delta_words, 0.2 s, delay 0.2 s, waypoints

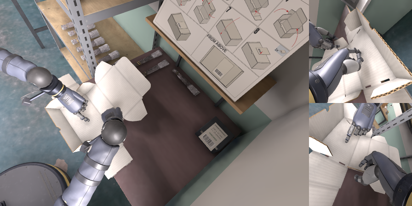R -80 679 241, 22 97 6, -52 7 85, 18, tips 15 23 124, 15 68 125, 6 44 75, -10 40 66, -21 39 60. L -247 722 332, 14 93 33, -72 -13 69, 0, tips 33 -78 94, 29 -109 122, 5 -40 64, -10 -38 59, -22 -38 55. Base. Camera 1528, 11 88 46, 99 -13 0

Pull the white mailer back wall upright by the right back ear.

R right 2 down 2 away 1 tipaway 0 close 8t500506500i500495500m500500499r500500500l500500500 L left 3 down 17 away 4 tipaway 2 tipleft 3t500499501i503507502m500501501r500501501l501501500 B500500500
